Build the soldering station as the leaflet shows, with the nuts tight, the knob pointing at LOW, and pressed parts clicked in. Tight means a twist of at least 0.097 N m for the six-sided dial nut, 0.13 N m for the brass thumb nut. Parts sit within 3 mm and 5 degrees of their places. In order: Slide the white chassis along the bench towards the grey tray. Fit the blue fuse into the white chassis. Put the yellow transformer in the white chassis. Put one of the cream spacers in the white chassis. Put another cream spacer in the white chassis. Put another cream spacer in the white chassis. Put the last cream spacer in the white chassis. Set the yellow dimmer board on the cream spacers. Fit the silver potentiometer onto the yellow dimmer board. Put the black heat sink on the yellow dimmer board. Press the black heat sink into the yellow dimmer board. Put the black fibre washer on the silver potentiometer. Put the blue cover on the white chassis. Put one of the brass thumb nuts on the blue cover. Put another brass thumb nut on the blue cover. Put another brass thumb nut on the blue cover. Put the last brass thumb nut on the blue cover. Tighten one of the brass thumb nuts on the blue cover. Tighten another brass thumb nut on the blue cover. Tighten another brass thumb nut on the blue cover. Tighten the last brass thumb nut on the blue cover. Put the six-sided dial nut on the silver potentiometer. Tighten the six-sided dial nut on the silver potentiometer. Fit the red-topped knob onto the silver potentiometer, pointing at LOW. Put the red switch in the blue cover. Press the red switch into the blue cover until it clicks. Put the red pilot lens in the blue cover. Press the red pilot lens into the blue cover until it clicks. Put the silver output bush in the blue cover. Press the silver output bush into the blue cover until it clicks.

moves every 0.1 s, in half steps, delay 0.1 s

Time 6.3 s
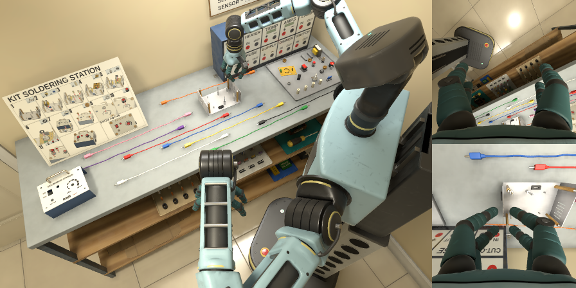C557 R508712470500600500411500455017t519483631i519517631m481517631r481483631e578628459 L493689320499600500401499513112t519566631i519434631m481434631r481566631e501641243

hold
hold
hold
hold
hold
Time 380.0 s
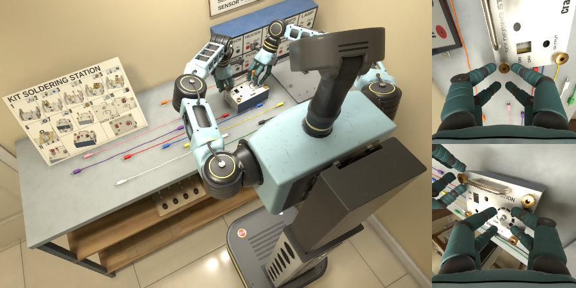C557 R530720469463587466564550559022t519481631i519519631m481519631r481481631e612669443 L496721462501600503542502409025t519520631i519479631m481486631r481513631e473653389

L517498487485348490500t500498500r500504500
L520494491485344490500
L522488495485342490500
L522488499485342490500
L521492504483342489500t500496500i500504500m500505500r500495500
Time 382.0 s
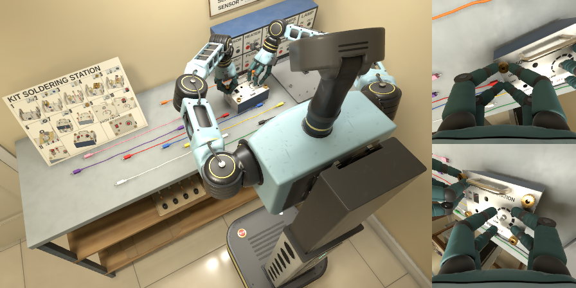C557 R530720469463587466563550559022t519481631i519519631m481519631r481481631e612669443 L500721460510599497600490502013t519514630i519485630m481494630r481505631e473653390

L479504511515658510500
L481504516515658510500
L484502518515654510500t500494498i500508497m500509496r500491496
L488502519514634508500t500498500i500503499m500503499r500497499
L494502517509604508500t500501500i500499500m500499500r500501500
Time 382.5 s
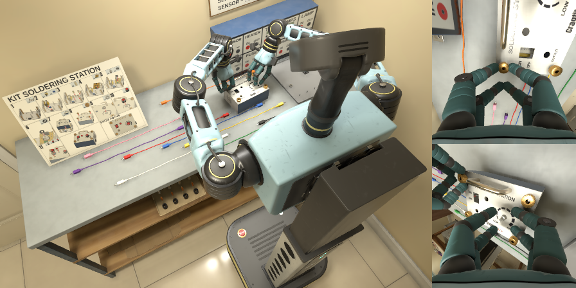C557 R530720469463587466563550559022t519481631i519519631m481519631r481481631e612669443 L496721462502600502549501413013t519514630i519485630m481494630r481505631e472654389

L496500510504546505500t500503500i500497500m500497500r500503500
Ri500521502 L500500500497486501500t500505500i500495500m500495500r500505500e503494502
L505500492493426496500t500506500i500494500m500490500r500511500
L508500486488384493500t500504500i500498500r500510500
L514500485486358492500t499500500i500501500r500508500
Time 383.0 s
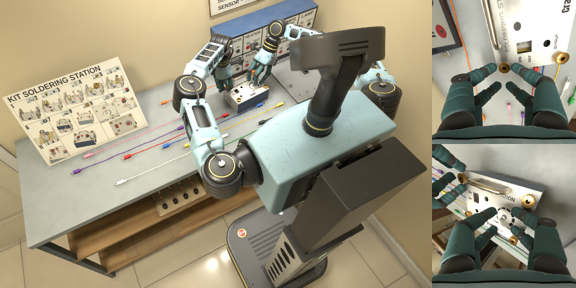C557 R530720469463587466563550559023t519481631i519520631m481519631r481481631e612669443 L496721462501600503542502409024t519520631i519480631m481486631r481513631e472654389

L517498487485348490500t500498500
Ri500521503 L521494489485344490500t500498500m500498500
L520488494485342490500
Re501510498 L522488499485342490500e502488501
L521492504483342489500t500496500i500504500m500504500r500495500
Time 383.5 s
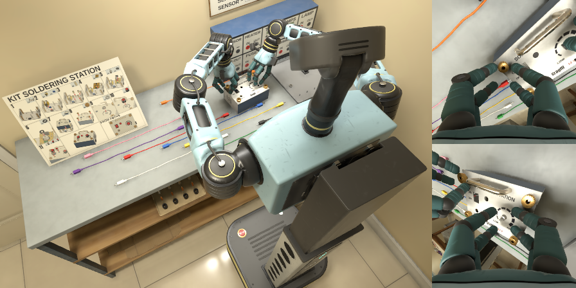C557 R530720469464587466563550559023t519481631i519520631m481519631r481481631e611669443 L500720460508600497599491491021t519519631i519481631m481481631r481519631e473653390

L521502508483342489500
L519508514485344490500t500496500m500504500r500495500
L515510514486366492500t500496500i500501500m500504500r500495500
L510508514488392493500t500498500i500499500m500504500r500495500
Rm500528503 L506506509492432495500t500501500m500504500r500495500
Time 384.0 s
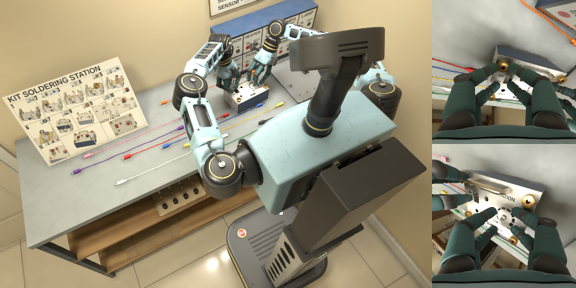C557 R530720469464587466563550559023t519481631i519520631m481520631r481481631e612669443 L504720462517599500559490580015t519514631i519483631m481486631r481512631e473652390

Lm500504500r500495500
L501502503498486499500m500504500r500495500
Lm500504500r500495500
Lm500504500
Lm500504500
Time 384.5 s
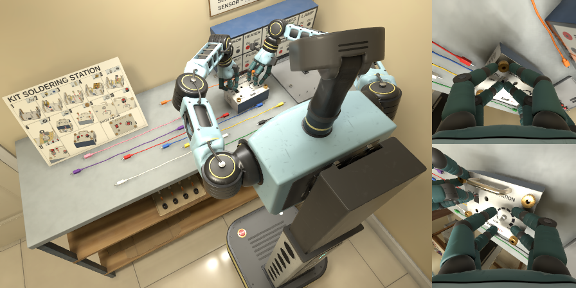C557 R530720469464587466563550559023t519481631i519520631m481520631r481481631e612669443 L505720462518598502539491592017t519515631i519483631m481492631r481506631e473653390

Lt500497499i500503499m500503499r500496498
Lt500494498i500508497m500508496r500491495
L500502500500504500500t500498500i500504500m500504499r500498499
L498502499503522502500i500502499m500504498r500496498
L496502495507550504500t500496498i500507498m500509496r500491496
L492502490510588506500t500492496i500512495m500514493r500486493
Ri500520504 L487504487512620507500r500486493
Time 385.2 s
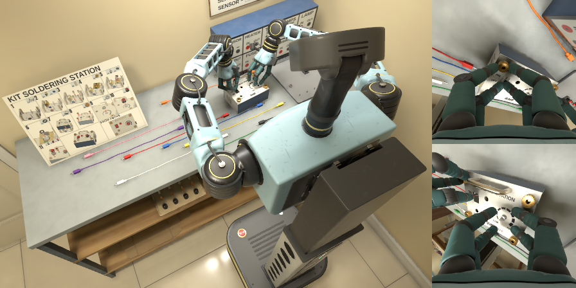C557 R530720469464587466563550559023t519481631i519520631m481520631r481481631e612669443 L504721462517599501553490584013t519514631i519484630m481493631r481505631e473653390

L483504489514642508500
L479504492515652510500t500493498i500511496m500513494
L478504498515656510500
L476504501515658510500
Ri500520503 L477504507515658510500
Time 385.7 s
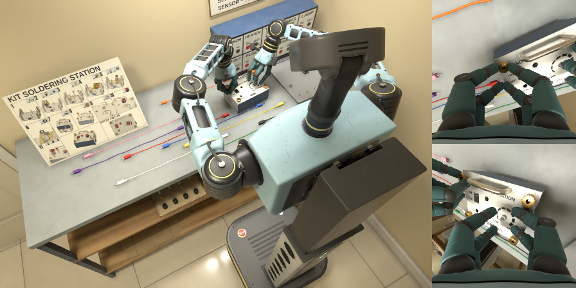C557 R530720469463587466563550559023t519481631i519520631m481520631r481481631e612669443 L500721459510599498599490502012t519513630i519485630m481494631r481505631e472654389

Re499510497 L478504512515658510500e502496501
L482502517515658510500
L485502521515656510500t500495498i500508497m500510496r500490495
L490502520514636508500t500498499i500503499m500503498r500496498
L494502517510604506500t500501500i500499500m500499500r500501500
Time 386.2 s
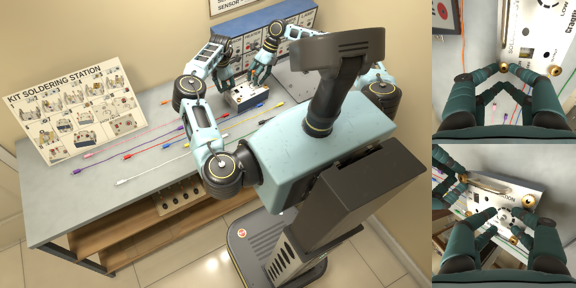C557 R530720469463587466564550559023t519481631i519520631m481520631r481481631e612669443 L496721462503600502549500413013t519514630i519485630m481493631r481505631e472654389

L499500509505544503500t500503500i500497500m500497500r500503500
L502500501498484499500t500505500i500495500m500495500r500505500
L505500492493426496500t500506500i500493500m500490500r500512500
L508500486488384493500t500503500i500497500
L512500484485360493500t500500501i500501501
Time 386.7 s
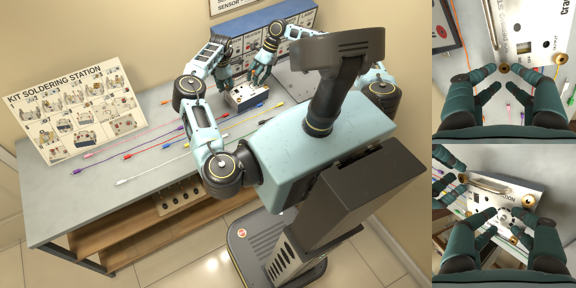C557 R530720469463587466564550559023t519481631i519520631m481520631r481481631e612669443 L496721462502600503543502410025t519520631i519479630m481486631r481513631e472654389

L516498486484348492500
L520494491485344490500t500499500
L522488495485342490500i500501500
L523488500485342490500
L523494505483342489500t500495500i500506500m500505500r500495500e506490501
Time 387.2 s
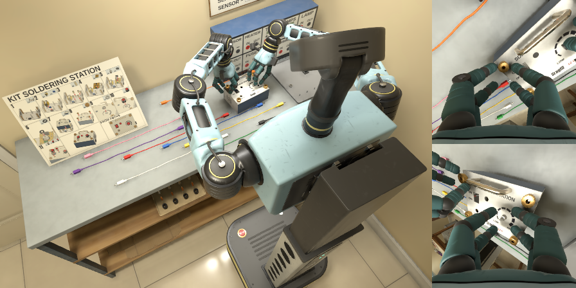C557 R530720469463587466564550559023t519481631i519520631m481520631r481481631e612669443 L500720460509600498599491491022t519519631i519481631m481482631r481518631e472653389

L522502509483342489500i500505500
Ri500519503 L518510513485346490500i500505500m500505500r500495500
Ri500519502 L515510514486366492500t500495500i500500499m500505500r500495500
L510508514490392494500t500497500m500505500r500495500
Rm500527502 L506504509493430496500t499500500m500505500r500495500
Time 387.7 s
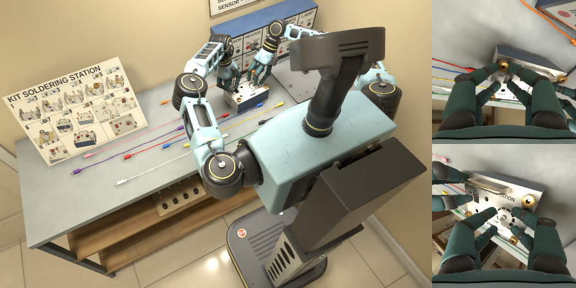C557 R530720469463587466564550559023t519481631i519520631m481520631r481481631e612669443 L504720461516599501559490580015t519514631i519483631m481488631r481512631e473652390

L501504506497466498500t500501500i500501500m500505500r500494500
L498502499500508500500i500500501m500505500r500494500
L496504495503546502500t500497499i500502500m500502499r500498499
L491504492508588505500t500493498i500507498m500506497r500494497
L486504489512622507500t500490496i500512495m500510494r500490494
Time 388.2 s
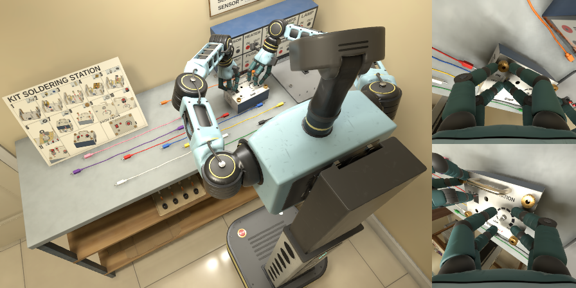C557 R530720469463587466563550559022t519481631i519519631m481519631r481481631e612669443 L504721462517599501553490584015t519514631i519483631m481493631r481507631e473652390

Rm500528503 L481504488514644508500i500513495m500511494r500489494
L479504492514652508500t500491496i500514494m500511494r500489494
Ri500520503 L476504497514656508500i500513495m500511495
L476504501515658510500t500491497
L477504507515658510500
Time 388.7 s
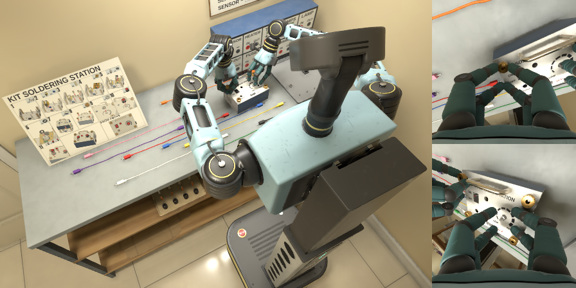C557 R530720469463587466563550559022t519481631i519519631m481519631r481481631e612669443 L501721460510599497599490502012t519513631i519484631m481494630r481505630e473654390

L478502512515658510500
L481502516515658510500
L485502521515654510500t500493497i500510496m500508496r500492496
L489502521514634508500t500498499i500503499m500503499r500497499
L494500517510604506500t500501500i500499500m500499500r500501500
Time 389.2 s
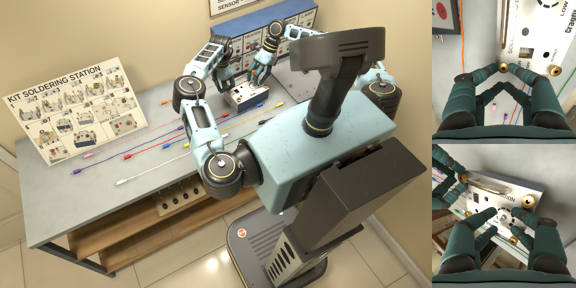C557 R530720469464587466563550559023t519481631i519520631m481519631r481481631e612669443 L496722462503600502550500413013t518513631i519485631m481494630r481506630e472654389

Ri500520504 L498500511505546503500t500503500i500496500m500497500r500503500
Re498510499 L502500501500486500500t500504500i500495500m500495500r500505500e502492501
L505500492493426496500t500505500i500494500m500490500r500510500
L508500486488384493500t500504500i500499500r500510501
L512500484486358492500t500501500i500502500m500493501
